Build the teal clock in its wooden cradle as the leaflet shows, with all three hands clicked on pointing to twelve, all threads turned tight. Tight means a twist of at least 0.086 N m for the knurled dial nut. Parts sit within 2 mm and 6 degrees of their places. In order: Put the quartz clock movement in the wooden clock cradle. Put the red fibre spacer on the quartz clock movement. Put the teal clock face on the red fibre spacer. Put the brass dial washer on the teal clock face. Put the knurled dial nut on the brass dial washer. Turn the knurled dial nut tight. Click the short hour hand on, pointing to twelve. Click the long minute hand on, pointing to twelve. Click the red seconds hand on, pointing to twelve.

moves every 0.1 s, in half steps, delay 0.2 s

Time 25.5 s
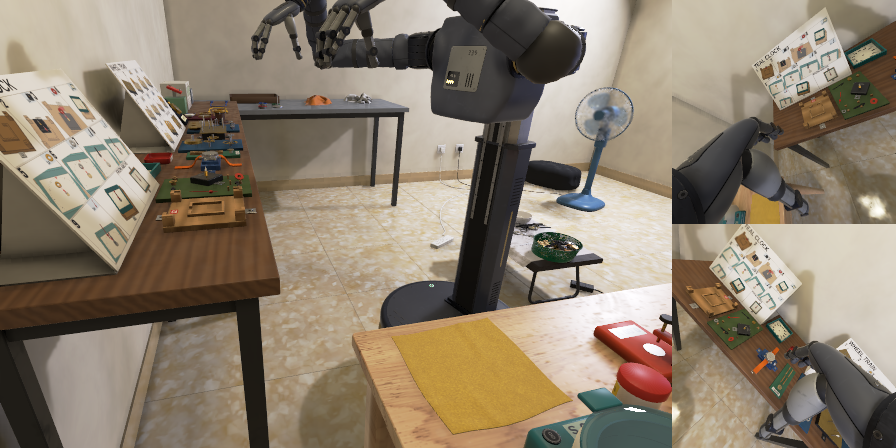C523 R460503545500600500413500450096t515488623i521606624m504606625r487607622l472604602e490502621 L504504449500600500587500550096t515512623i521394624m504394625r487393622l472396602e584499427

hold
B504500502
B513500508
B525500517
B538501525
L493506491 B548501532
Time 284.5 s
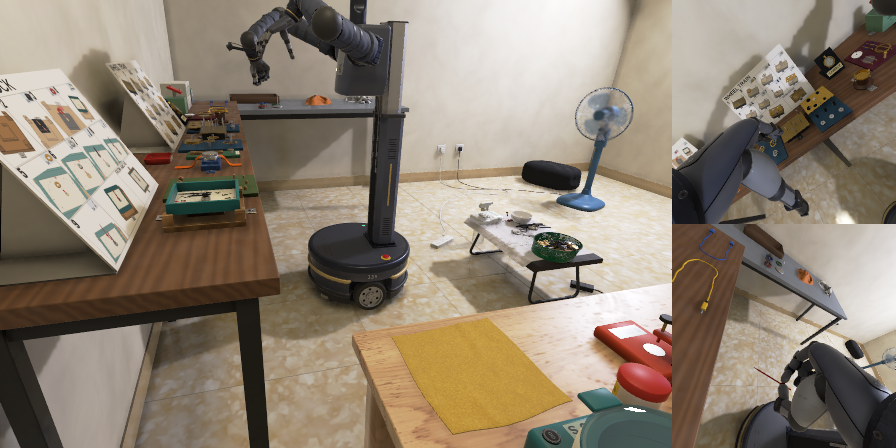C523 R407539734500600500517500598000t517535606i519553608m506543568r490541561l479539555e428464778 L445505646500600500597500525096t515512623i521394624m504394625r487393622l472396602e496482580

R502500500 B507500567
B508501571
R500500498 B508501574
L500500498 B507501577
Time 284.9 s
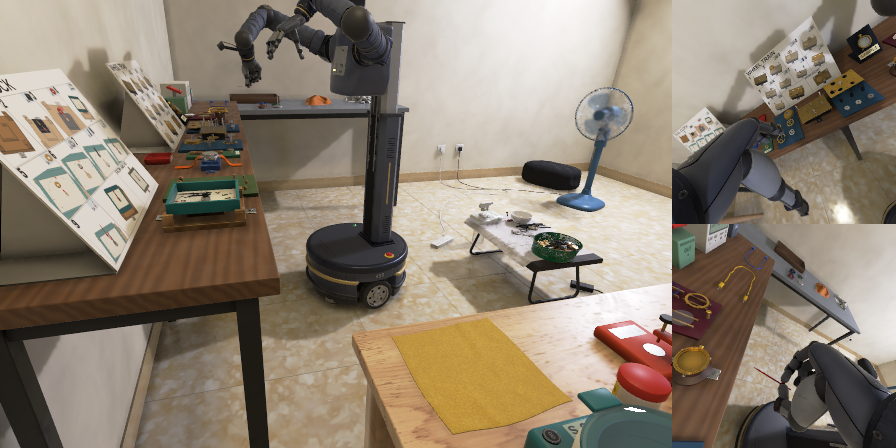C523 R403540712500600500500500600000t517535606i519553608m506543568r490541561l479539555e417464761 L456505632500600500591500542096t515512623i521394624m504394625r487393622l472396602e514481576

B508501579
B508501581
L502500500 B509501583
B509501584
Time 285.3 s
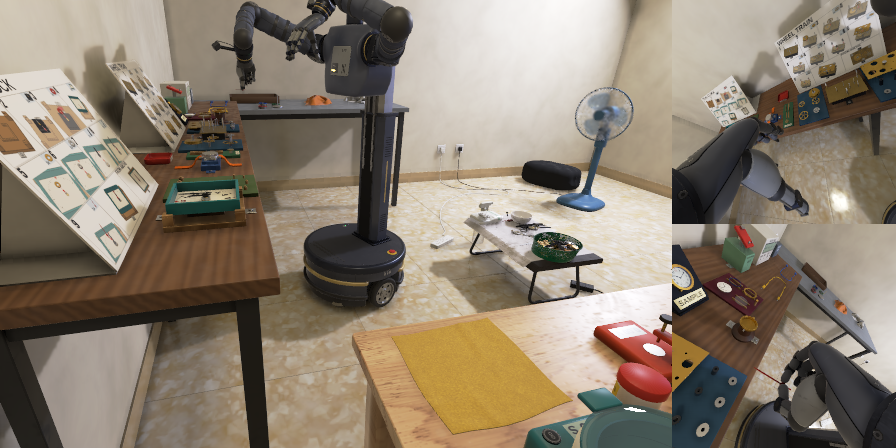C523 R403540680500600500477500597000t517535606i519553608m506543568r490541561l479539555e406464732 L474505615500600500579500562096t515512623i521394624m504394625r487393622l472396602e543481574

B509501585
B508501586
B508501587
B509501587
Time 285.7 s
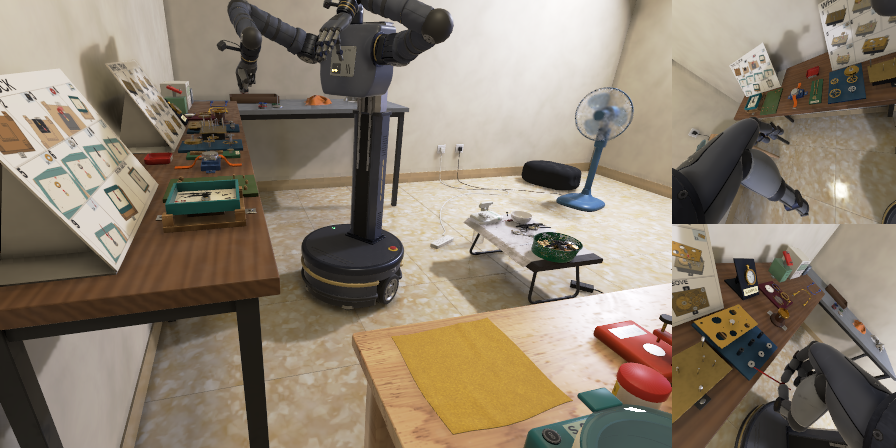C523 R414540642500600500450500587000t517535606i519553608m506543568r490541561l479539555e402464689 L500505600500600500558500581096t515512623i521394624m504394625r487393622l472396602e582482582

B509501587
B509501586
B509501584
B508501583
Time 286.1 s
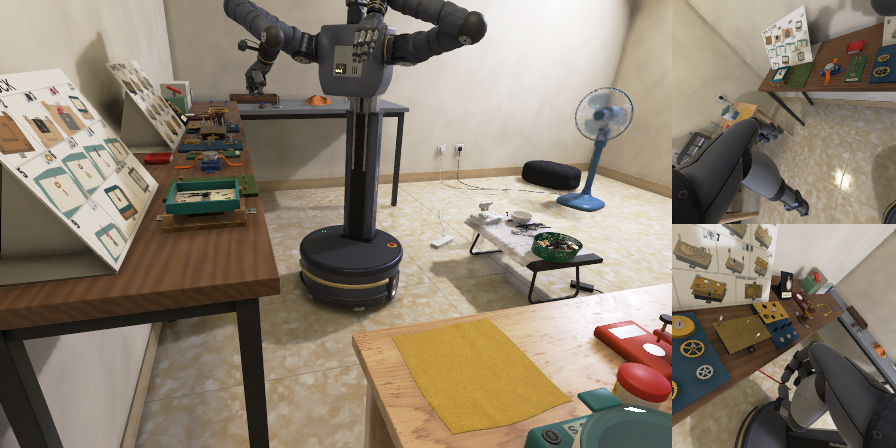C523 R433540612500600500429500571000t517535606i519553608m506543568r490541561l479539555e409464654 L527505594500600500535500594096t515512623i521394624m504394625r487393622l472396602e611482598

B508501582
B508501580
B508501577
B507501574
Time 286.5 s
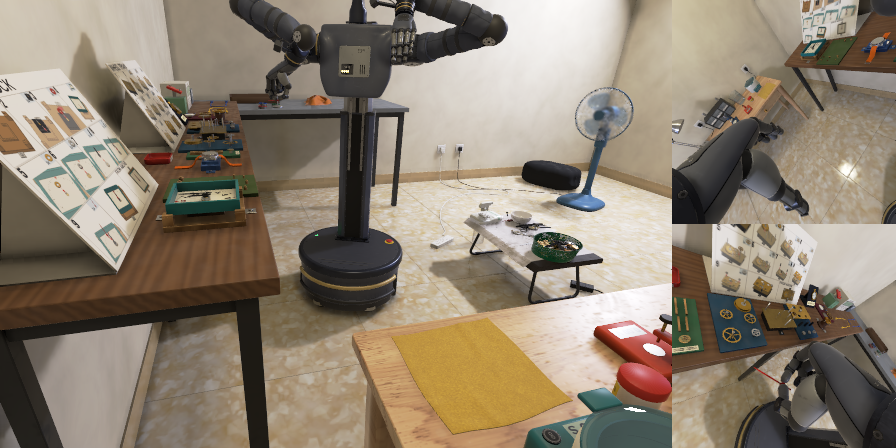C523 R454540592500600500416500554000t517535606i519553608m506543568r490541561l479539555e420464631 L550505594500600500514500599096t515512623i521394624m504394625r487393622l472396602e628482613

B507501571
B507501568
B507501565
B506501561
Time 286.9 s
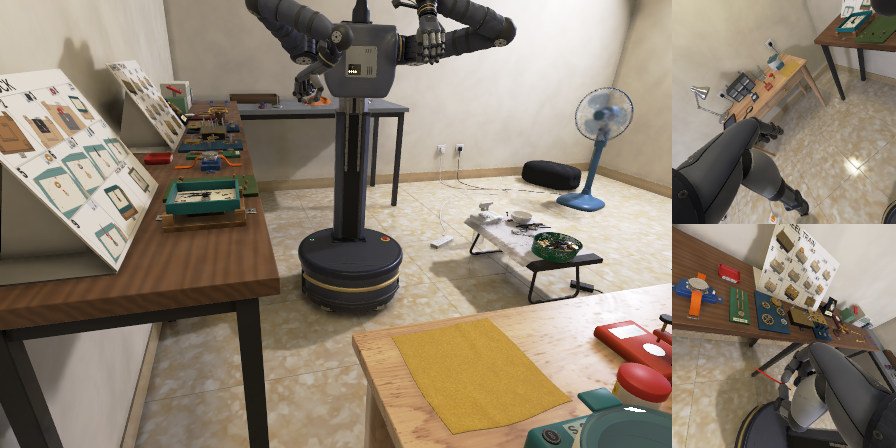C523 R483540575500600500405500531000t517535606i519553608m506543568r490541561l479539555e443464602 L575505601500600500489500599096t515512623i521394624m504394625r487393622l472396602e648482641

L498500500 B505501557
B505501553
B505501549
B504501544
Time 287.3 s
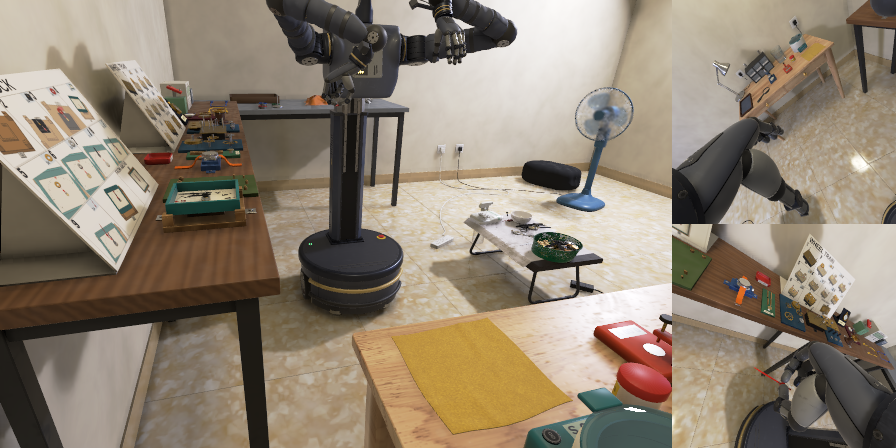C523 R505540567500600500401500514000t517535606i519553608m506543568r490541561l479539555e461464587 L591505609500600500472500596096t515512623i521394624m504394625r487393622l472396602e656482662

R498500500 B504501538
B503501533
B502501528
L498498500 B502501524
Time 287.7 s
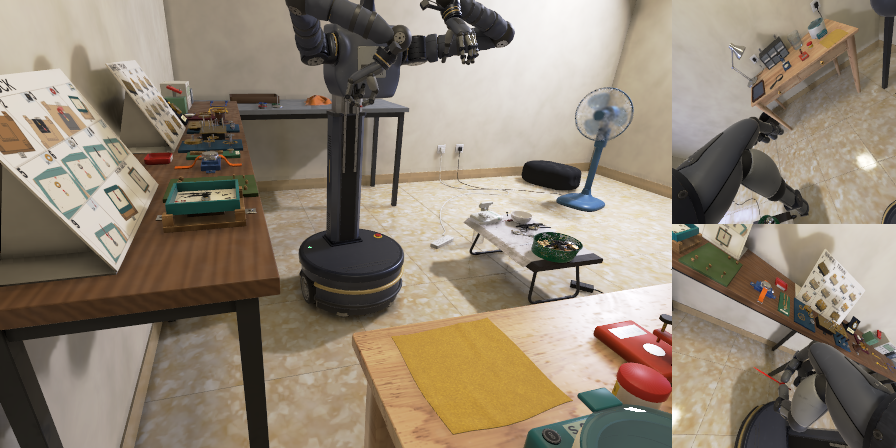C523 R521540564500600500400500502000t517535606i519553608m506543568r490541561l479539555e475464579 L602505616500600500460500592096t515512623i521394624m504394625r487393622l472396602e660482676

L498498500 B502501519
R498500500 L498500498 B501501512
B500501506
B502501502
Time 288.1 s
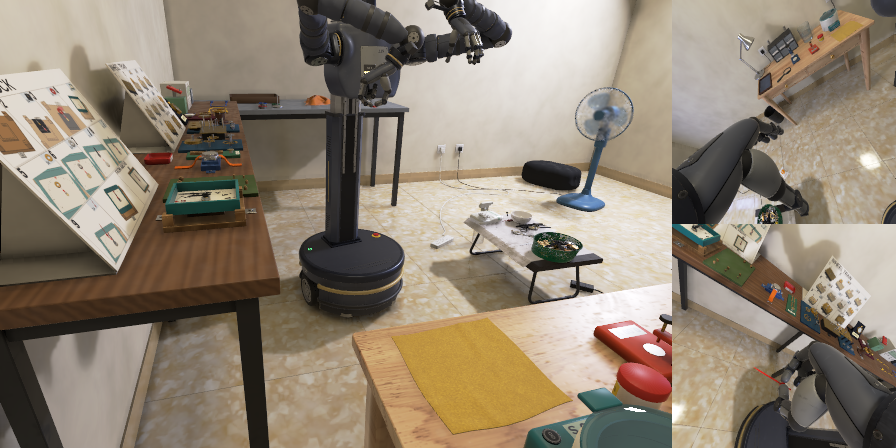C523 R528540564500600500400500497000t517535606i519553608m506543568r490541561l479539555e481464576 L606505620500600500456500590096t515512623i521394624m504394625r487393622l472396602e661481682

B507501501
B516501499
B525501497
B534500493
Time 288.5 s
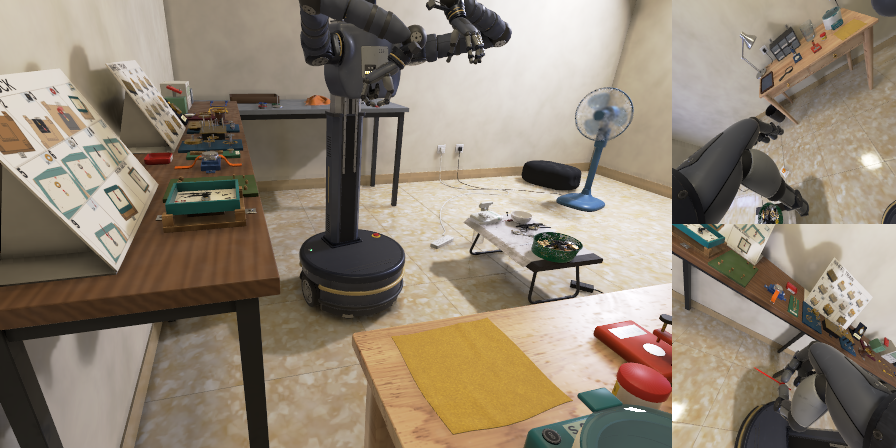C523 R531539562500600500400500495000t517535606i519553608m506543568r490541561l479539555e485464572 L608504619500600500454501589096t515512623i521394624m504394625r487393622l472396602e662481682

B542500491
B549499491
B555499492
B561499494
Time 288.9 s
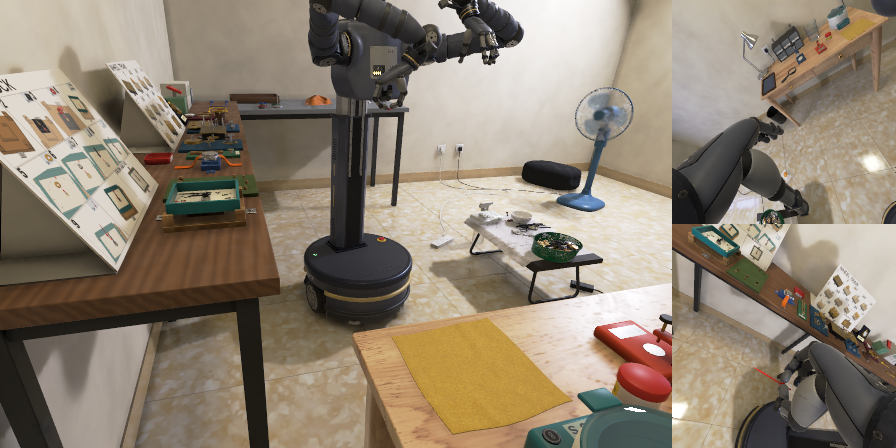C523 R539539546500600500400500495000t517535606i519553608m506543568r490541561l479539555e493464556 L616505603500600500454500589096t515512623i521394624m504394625r487393622l472396602e670481666

B565499495
B568499495
B570498496
B570498497
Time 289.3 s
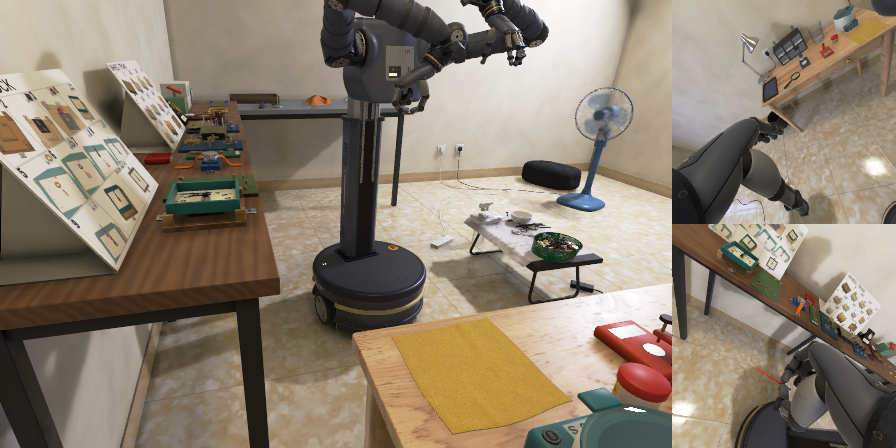C523 R552540521500600500400500496000t517535606i519553608m506543568r490541561l479539555e505464532 L629505578500600500454500589096t515512623i521394624m504394625r487393622l472396602e683481641

B570499499
B568499501
B565499500
B561499500
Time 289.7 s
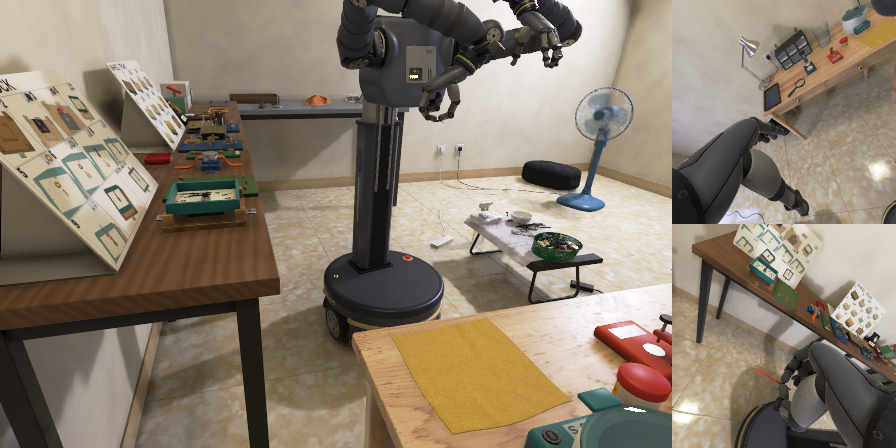C523 R563540497500600500400500496000t517535606i519553608m506543568r490541561l479539555e514464512 L640505553500600500455500589096t515512623i521394624m504394625r487393622l472396602e693481620

B555499501
B549499502
B542499502
B534499502
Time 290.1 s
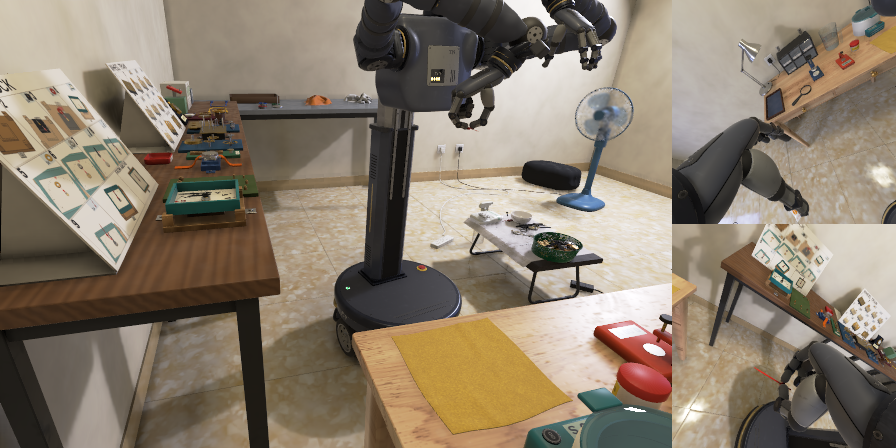C523 R575540472500600500400500497000t517535606i519553608m506543568r490541561l479539555e528464484 L653505528500600500455500589096t515512623i521394624m504394625r487393622l472396602e707481591

B526499502
B517499502
B508499502
B503499498
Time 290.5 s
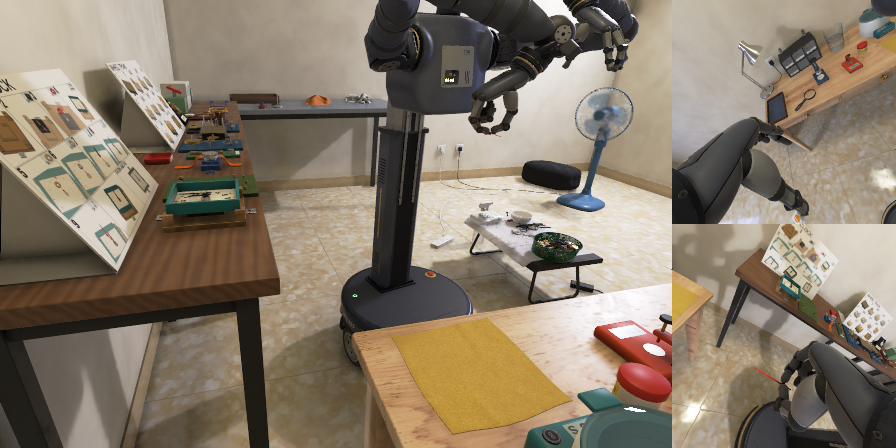C523 R580540462500600500400500497000t517535606i519553608m506543568r490541561l479539555e533464475 L658505518500600500455500589096t515512623i521394624m504394625r487393622l472396602e712481582

B504499490
B507499480
B511499472
R499504494 L499502492 B515499465
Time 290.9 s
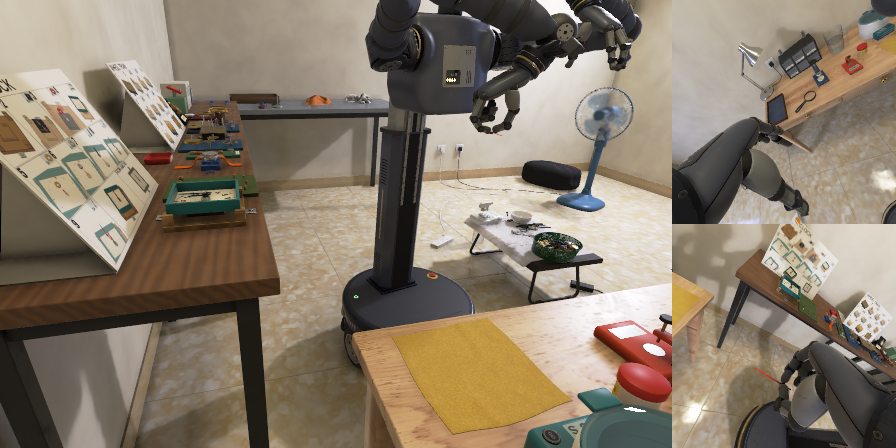C523 R578539460500600500400500499000t517535606i519553608m506543568r490541561l479539555e531464472 L657504515500600500458500591096t515512623i521394624m504394625r487393622l472396602e713481575

B519498459
R498500500 B522498452
B525498447
R498500500 L498500498 B527498442
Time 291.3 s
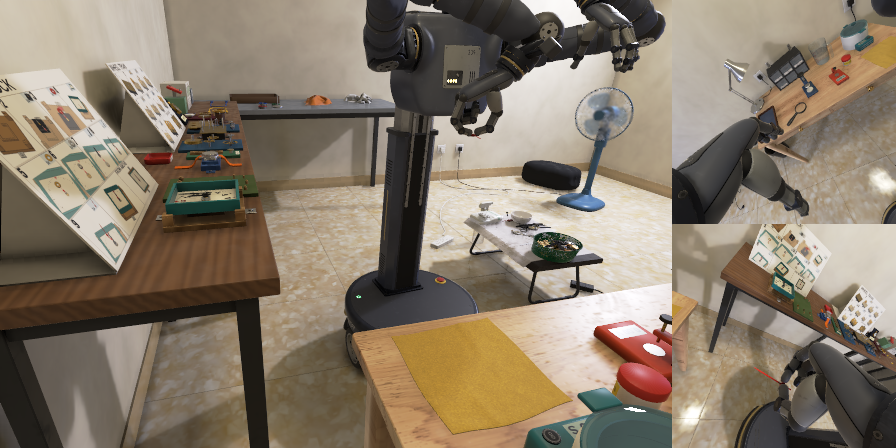C523 R566540454500600500401500510000t517535606i519553608m506543568r490541561l479539555e523464472 L651505499500600500468500595096t515512623i521394624m504394625r487393622l472396602e714481558

B529498436
B531497431
R496500500 B533497426
B535497424
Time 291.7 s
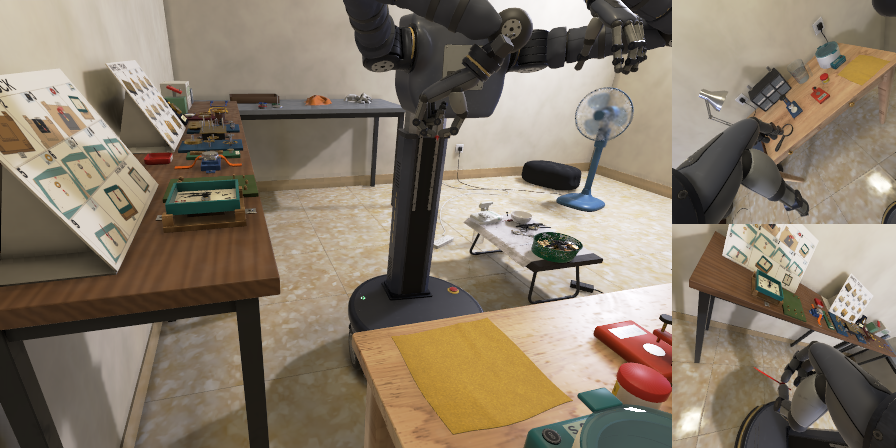C523 R545540447500600500404500529000t517535606i519553608m506543568r490541561l479539555e507464473 L637505475500600500486500599096t515512623i521394624m504394625r487393622l472396602e710481522

B536497422
L498500500 B536497420
B536497420
B535497421
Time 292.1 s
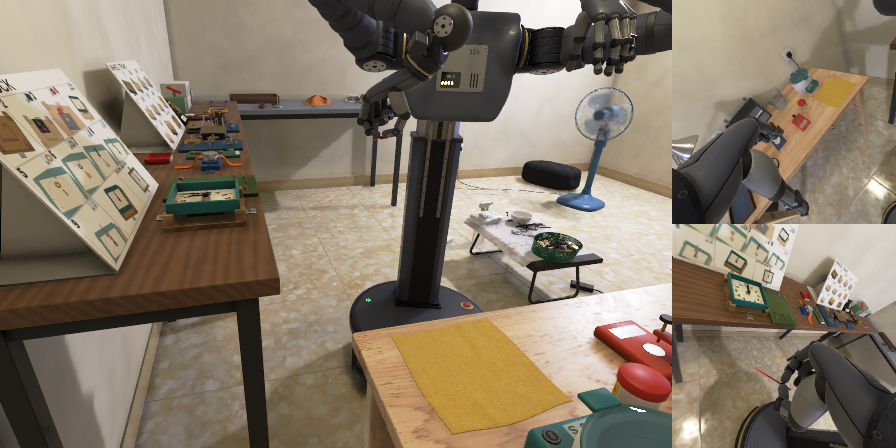C523 R513540444500600500416500554000t517535606i519553608m506543568r490541561l479539555e481464481 L609505446500600500514500599096t515512623i521394624m504394625r487393622l472396602e690481467

B535497422
B534497424
B533497427
B531497431
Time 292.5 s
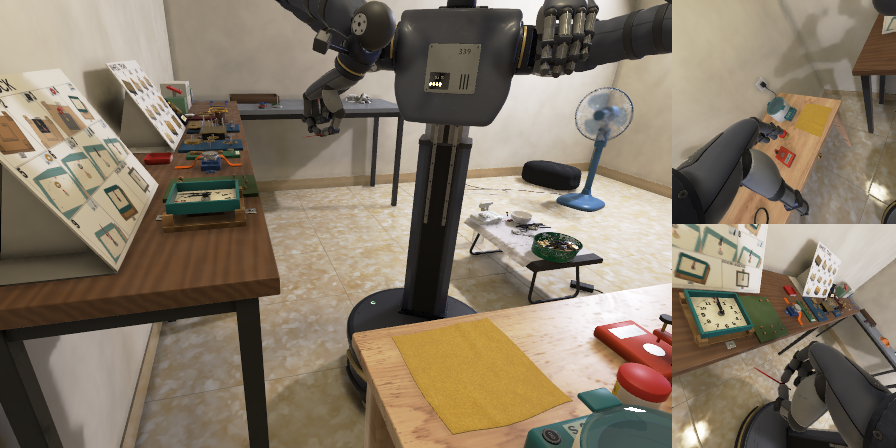C523 R488540449500600500429500571000t517535606i519553608m506543568r490541561l479539555e467464489 L582505430500600500535500594096t515512623i521394624m504394625r487393622l472396602e669481437

B529497437
B526498443
L502498502 B523498450
R504498500 B521498456
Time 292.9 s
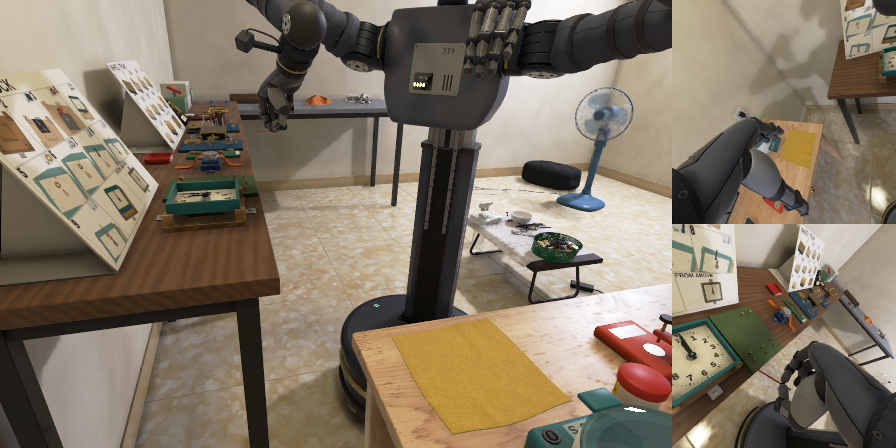C523 R464540458500600500446500584000t517535606i519553608m506543568r490541561l479539555e452464503 L552505419500600500554500584096t515512623i521394624m504394625r487393622l472396602e638481407

B518499462
L502500500 B515499470
B511499476
R502498500 B507499483
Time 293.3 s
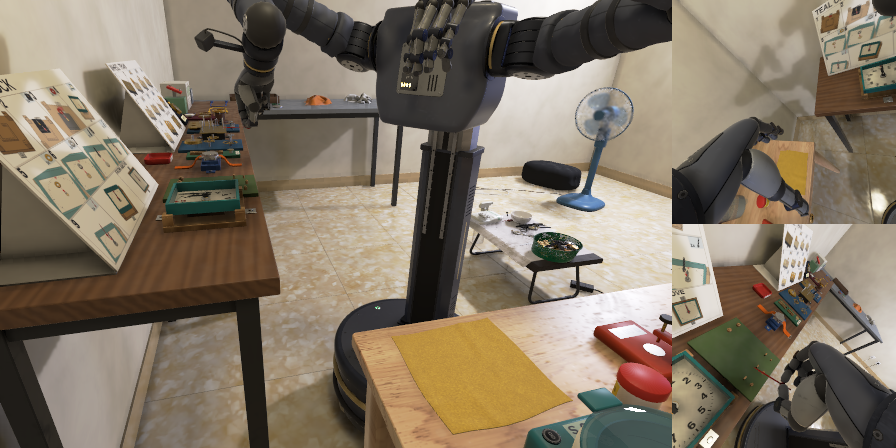C523 R451540466500600500458500591000t517535606i519553608m506543568r490541561l479539555e444464513 L533505416500600500565500576096t515512623i521394624m504394625r487393622l472396602e614481391

L506498503 B503499491
R504498500
hold
L500500500
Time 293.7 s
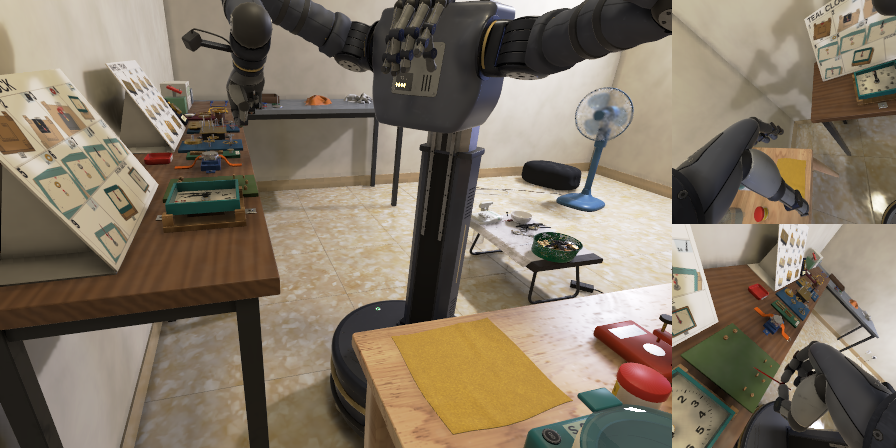C523 R447540469500600500462500592000t517535606i519553608m506543568r490541561l479539555e442464516 L527505415500600500568500573096t515512623i521394624m504394625r487393622l472396602e606481387

hold
hold
hold
hold
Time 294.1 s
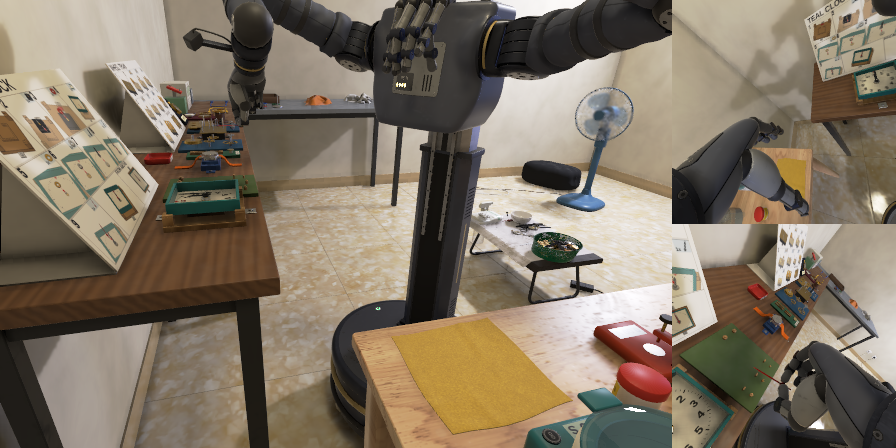C523 R447540469500600500462500592000t517535606i519553608m506543568r490541561l479539555e442464517 L527505415500600500568500573096t515512623i521394624m504394625r487393622l472396602e605481387

hold
hold
hold
R493500483500502500500 B500500500
R485500465
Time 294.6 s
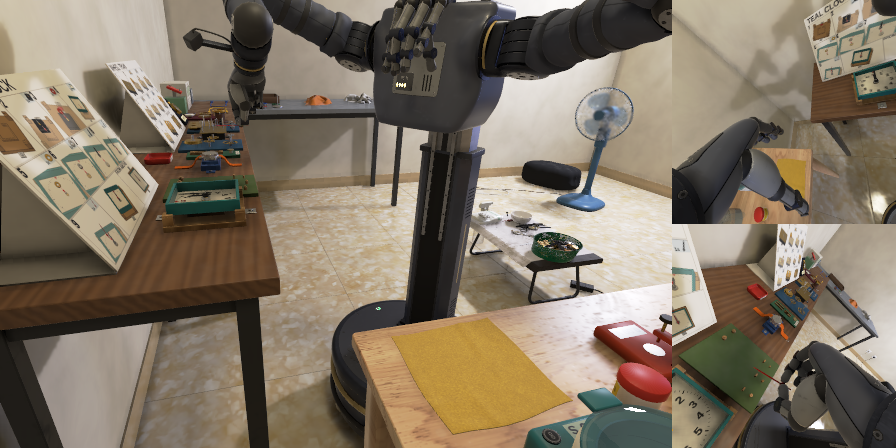C523 R447539469500600500462500592000t517535606i519553608m506543568r490541561l479539555e442464517 L527505415500600500568500573096t515512623i521394624m504394625r487393622l472396602e605481386

R477500440500504500500
R469504419500508500500
R464514407500510500500
R464530409500510500500
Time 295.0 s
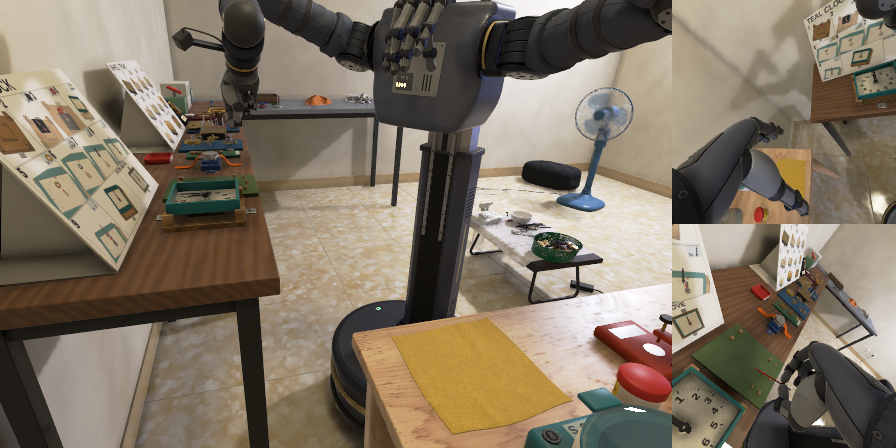C523 R443539460500600500465500594000t517535606i519553608m506543568r490541561l479539555e445468507 L527505416500600500568500573096t515512623i521394624m504394625r487393622l472396602e605481386

R469554421498510502500
R475574438498510502500
R485580461498508502500
R492576481498506502500
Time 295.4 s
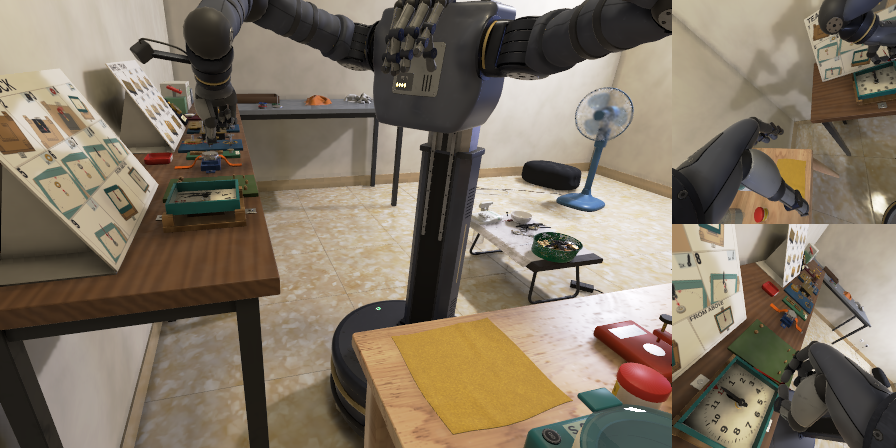C523 R437546443501600501471499596000t517535606i519553608m506543568r490541561l479539555e450477494 L527505415500600500568500573096t515512623i521394624m504394625r487393622l472396602e605481386

R497558494498504502500
R498538498
R500518500500502500500
hold
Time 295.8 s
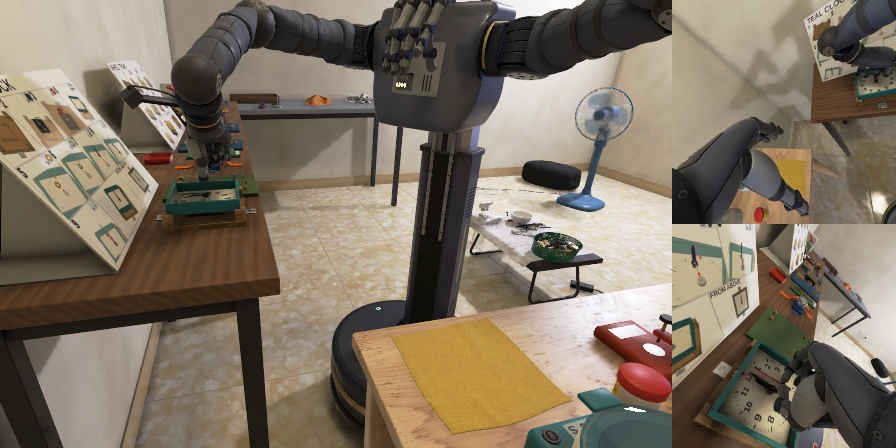C523 R435562437500600500476500597000t517535606i519553608m506543568r490541561l479539555e454490486 L527505415500600500568500573096t515512623i521394624m504394625r487393622l472396602e605481386

hold
hold
R500504500498498502500
R500508500
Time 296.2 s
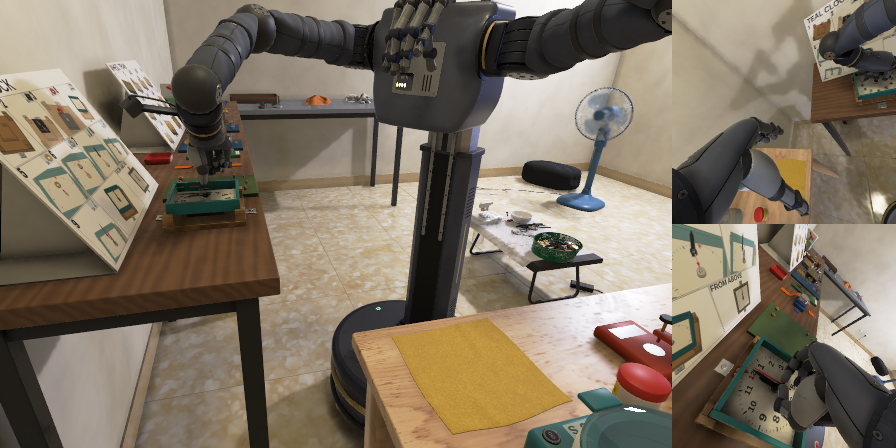C523 R435564437500600500477500597000t517535606i519553608m506543568r490541561l479539555e454491486 L527505415500600500568500573096t515512623i521394624m504394625r487393622l472396602e605481386

R500508500
R502508500
R502506500
hold
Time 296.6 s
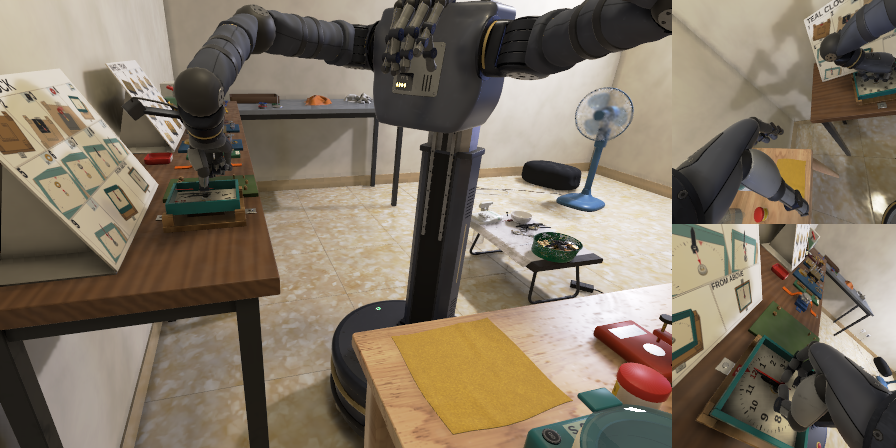C523 R435565437499600499476500597000t517535606i519553608m506543568r490541561l479539555e454491486 L527505415500600500568500573096t515512623i521394624m504394625r487393622l472396602e605481386

R500500500
hold
Rt500501500i500498499m500500506r500499505l500500504
Rt501504499i501496498m500500505r500499504l500500503
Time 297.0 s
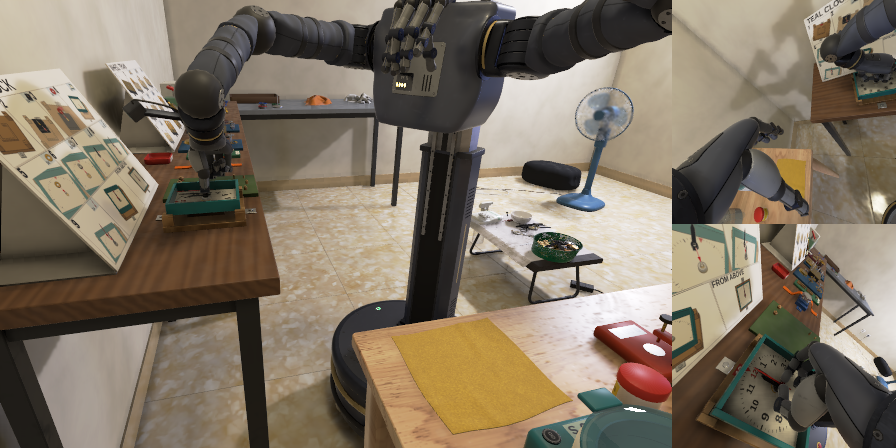C523 R435566437500600499476500597000t517535606i519553608m506543568r490541561l479539555e454491486 L527505416500600500568500573096t515512623i521394624m504394625r487393622l472396602e605481386

Rt501504498m500501500r500500499l500501499
Rm500500497l500500497
Rm500500497l500500498
Rm500500497r500500497l500500498
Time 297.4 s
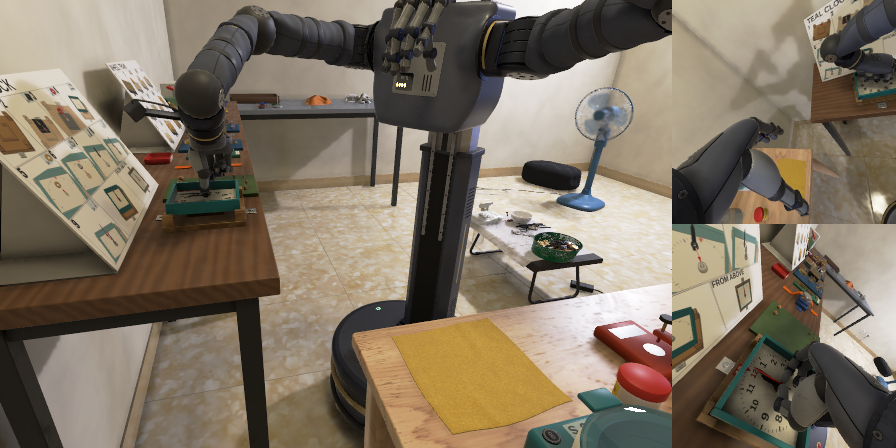C523 R435566437500600499476500597000t518536606i519554609m507544570r490541562l479540556e454491486 L527505416500600500568500573096t515512623i521394624m504394625r487393622l472396602e605481386

hold
Rm500500497r500501498l500501498
R500504500
R500508500
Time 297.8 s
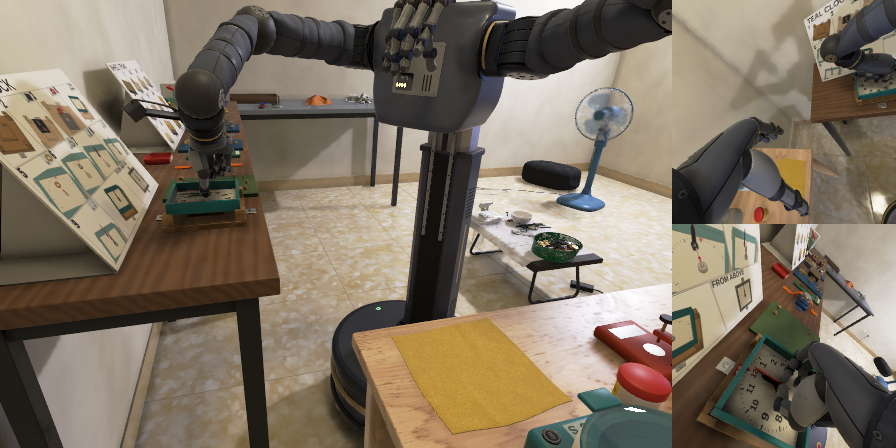C523 R435566437500600499476500597000t518536606i519554609m507544567r490541559l478540554e454491486 L527505416500600500568500573096t515512623i521394624m504394625r487393622l472396602e605481386

R500510500t500505498i501495497m500501499r499501499l500501499
R500514500i501494497m500501498r499501498
R500516500t501506498l500501498
R500518500t501507497i501493496r500501498
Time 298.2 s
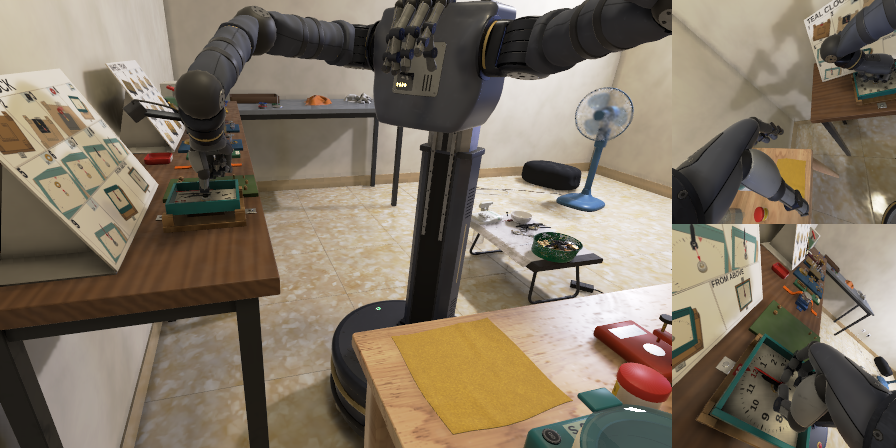C523 R435566437499600499476501597000t518535606i519554608m507544565r490542558l478541553e454492486 L527505416500600500568500573096t515512623i521394624m504394625r487393622l472396602e605481386

Rt501508497i501492495m500500499
R500514500t501509497i501491495
R500510500
R500504500
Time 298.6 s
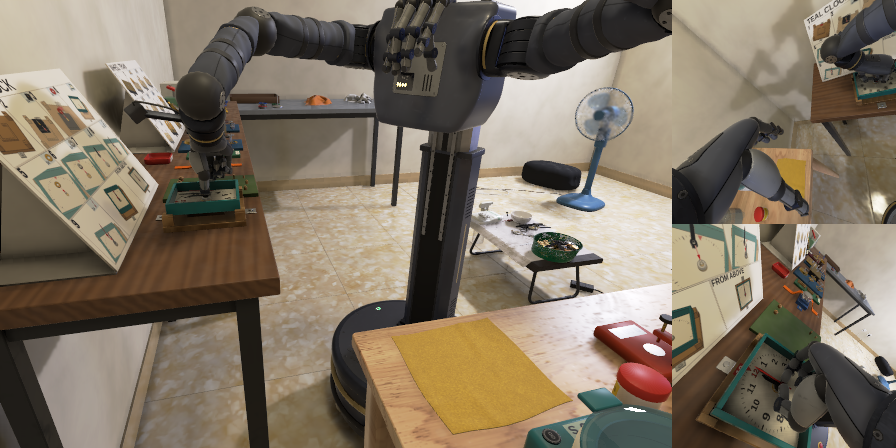C523 R435567437499600499476501597000t517536605i519554608m507545563r490543556l478542551e454492485 L527505416500600500568500573096t515512623i521394624m504394625r487393622l472396602e605481386

R500500500502500498500
R500498500
hold
Rt501506498i501493496
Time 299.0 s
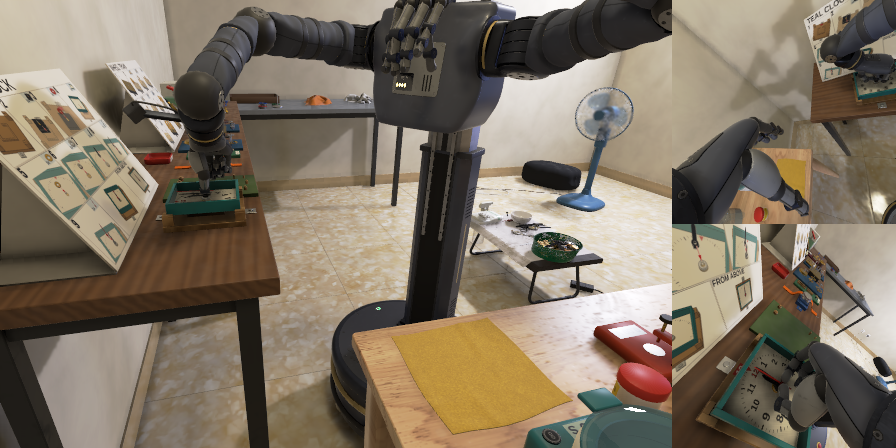C523 R435566437500600500476500597000t517536606i519554609m507545563r490543556l478542551e454492485 L527505415500600500568500573096t515512623i521394624m504394625r487393622l472396602e605481386

Rt501503499i501495497
Rm500500501
Rt501503499i501496498r500500501
Rt500501499i500499499m500500501r500500501
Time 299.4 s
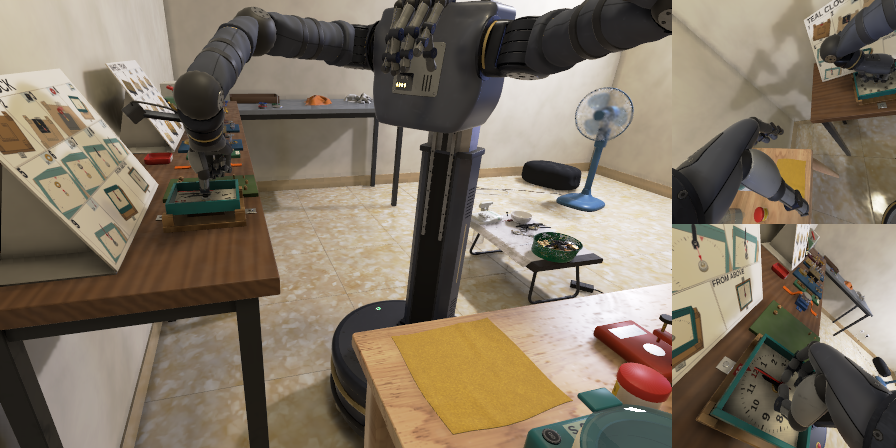C523 R435566437500600500476500597000t517536606i519554609m507545563r490543556l478542551e454492485 L527505416500600500568500573096t515512623i521394624m504394625r487393622l472396602e605481386

Rt500499500i500501500m500500499r500500499
Rt500498500i500502500m500500499r500500499
Rt500496500i500504500
Rt500495501i499505500
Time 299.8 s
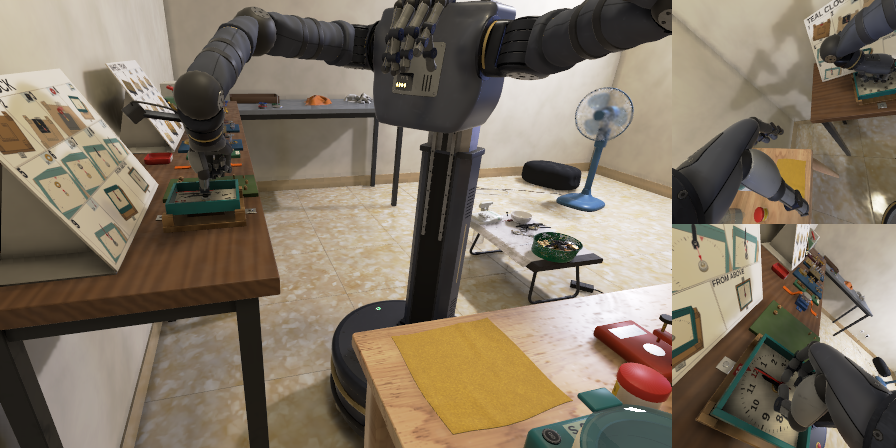C523 R435566437500600500476500597000t517535606i519554609m507545563r490543556l478542551e454492485 L527505416500600500568500573096t515512623i521394624m504394625r487393622l472396602e605481386

Rt500493500i499510499m500499505r500500503l501499504
Rt500496500m500500506r500499504l500499503
Rm500500506r500498507l501498506
Rm500500506l500499503
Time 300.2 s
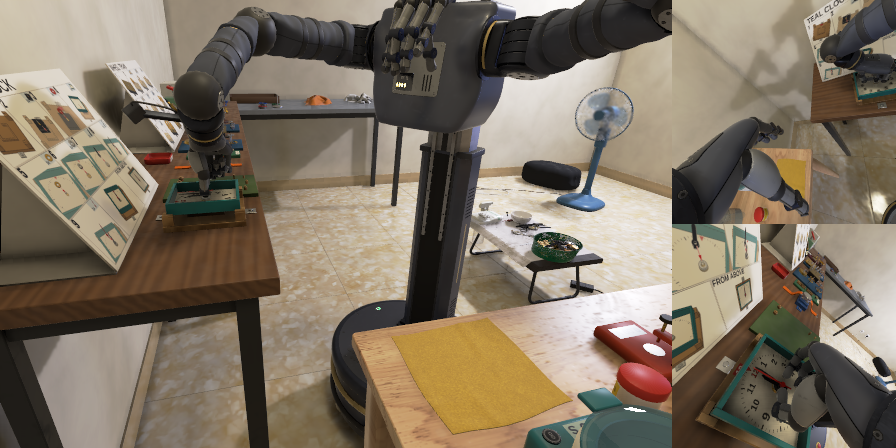C523 R435566437500600500476500597011t517528606i518564608m507544567r490542559l478541554e454492485 L527505415500600500568500573096t515512623i521394624m504394625r487393622l472396602e605481386

R500496502m500499505r500501503l500500503
R500484502r500500502l500500502
R502466500r500500502
R504446500e502460504
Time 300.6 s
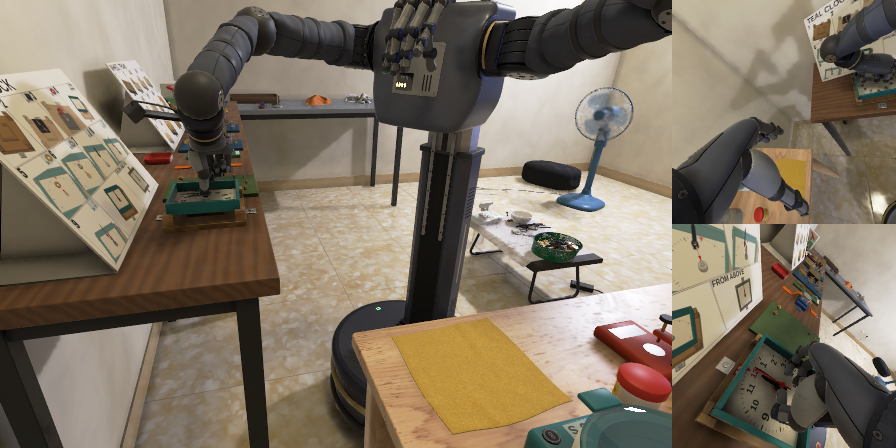C523 R435565437500600500476500597011t517528606i518566608m507543573r490541564l478540558e454491486 L527505415500600500568500573096t515512623i521394624m504394625r487393622l472396602e605481386

R512430503r500499501l501500501
R533428509
R553436515
R561452517
